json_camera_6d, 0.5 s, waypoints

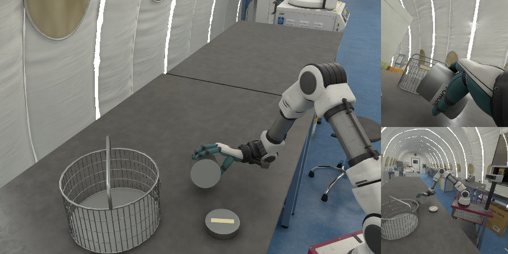R 53 143 1217, -76 65 -7, -58 -72 -38, 96, tips 15 -6 125, 21 107 123, 4 104 126, -14 101 122. Camera 831, 1 -86 -51
{"arm": {"position": [0.053, 0.143, 1.217], "rotation": [0.290, 0.247, -0.924, -0.582, -0.721, -0.376], "gripper": 0.096, "thumb": [0.015, -0.006, 0.125], "index": [0.021, 0.107, 0.123], "middle": [0.004, 0.104, 0.126], "ring": [-0.014, 0.101, 0.122]}}

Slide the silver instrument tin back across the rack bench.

{"arm": {"position": [0.067, 0.142, 1.213], "rotation": [0.379, 0.544, -0.748, -0.521, -0.543, -0.659], "gripper": 0.081, "thumb": [0.015, 0.025, 0.127], "index": [0.021, 0.097, 0.126], "middle": [0.004, 0.089, 0.127], "ring": [-0.013, 0.098, 0.123]}}
